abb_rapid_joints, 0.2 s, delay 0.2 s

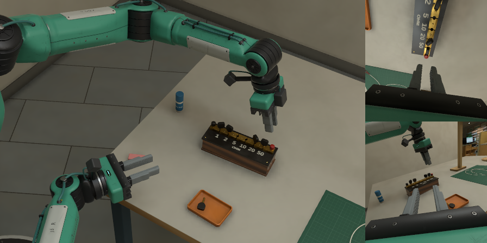R joints 65 1 -108 106 -35 -63 -80, 452 262 942, 66 75 0, 75 -66 2, 30. L joints 63 60 -54 81 72 -85 10, 682 504 951, 25 -2 -97, 10 100 0, 18. Torso joints 632. Camera 816 -473 1942, -25 65 -72, 92 38 2
T_ROB_R: MoveAbsJ [64.7,1.3,-108.5,106.3,-34.8,-63.4,-80.4], vmax, fine, tool0;
T_ROB_R: g_MoveTo 29.7;
T_ROB_L: MoveAbsJ [62.9,59.5,-54.5,80.6,72.0,-84.6,9.8], vmax, fine, tool0;
T_ROB_L: g_MoveTo 17.7;
Set_torso [631.6];

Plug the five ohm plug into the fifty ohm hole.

T_ROB_L: MoveAbsJ [66.2,59.3,-53.2,80.6,72.7,-89.1,9.7], vmax, fine, tool0;
